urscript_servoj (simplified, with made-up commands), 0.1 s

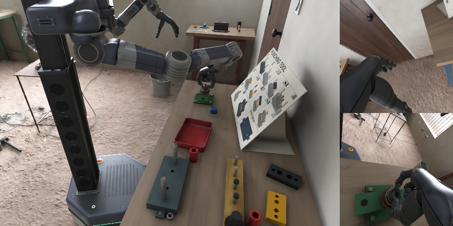R joints 7 79 -77 32 110 -93 -98, 566 -36 892, 0 0 -100, -53 85 0, 8, tips 15 31 107, 23 62 109, 7 45 63, -10 43 56, -22 42 51. L joints 78 73 -54 116 70 -96 24, 426 338 1052, 0 0 -100, -100 0 0, 96, tips 15 12 123, 21 -106 124, 4 -106 125, -13 -107 122, -28 -104 102. Torso joints 550. Base. Camera 227 -1031 1425, 13 82 -55, 99 -15 0
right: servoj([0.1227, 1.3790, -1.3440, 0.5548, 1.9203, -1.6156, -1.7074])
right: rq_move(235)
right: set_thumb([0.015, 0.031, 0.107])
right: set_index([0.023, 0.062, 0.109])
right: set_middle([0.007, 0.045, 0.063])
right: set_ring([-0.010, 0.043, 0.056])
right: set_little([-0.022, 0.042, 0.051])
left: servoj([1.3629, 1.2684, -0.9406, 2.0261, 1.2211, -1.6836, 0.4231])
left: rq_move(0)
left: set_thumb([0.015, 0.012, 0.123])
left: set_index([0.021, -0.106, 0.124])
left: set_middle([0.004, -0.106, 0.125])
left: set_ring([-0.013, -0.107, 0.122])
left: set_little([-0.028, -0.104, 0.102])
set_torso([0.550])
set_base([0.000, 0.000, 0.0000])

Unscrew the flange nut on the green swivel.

right: servoj([0.1684, 1.3635, -1.3381, 0.6302, 1.9096, -1.5575, -1.6142])
right: rq_move(231)
right: set_thumb([0.017, 0.029, 0.107])
right: set_index([0.019, 0.063, 0.109])
right: set_ring([-0.010, 0.044, 0.055])
right: set_little([-0.021, 0.041, 0.051])
set_base([0.000, 0.000, 0.0001])
